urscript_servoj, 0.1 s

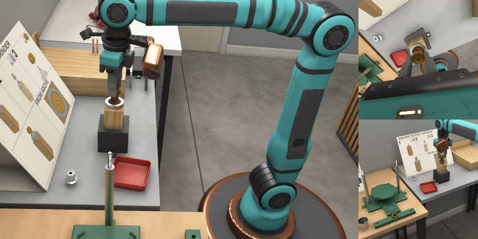R joints -2 -3 95 0 88 -161, 625 14 191, 0 0 -100, -30 -95 0, 31. Camera 644 882 724, -19 -79 -58, -98 15 12
servoj([-0.0264, -0.0560, 1.6536, -0.0030, 1.5395, -2.8061])
rq_move(182)

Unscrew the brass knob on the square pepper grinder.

servoj([-0.0252, -0.0550, 1.6509, -0.0030, 1.5421, -2.8073])
rq_move(154)
